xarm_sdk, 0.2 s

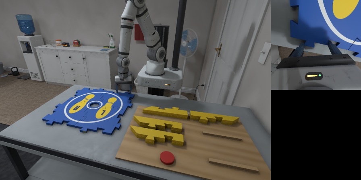R 317 -179 13, 0 0 -100, 33 -94 0, 83. Base. Camera 1198 147 502, -86 -24 -45, -27 96 0
arm.set_servo_cartesian([316.6, -179.0, 13.5, 180.0, 0.1, 19.4])
arm.set_gripper_position(645)
base.move(0.0, 0.0, 0.0)

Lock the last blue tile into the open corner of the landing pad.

arm.set_servo_cartesian([316.6, -179.0, 13.3, 180.0, 0.1, 19.4])
arm.set_gripper_position(761)
base.move(-0.1, 0.0, 0.0)
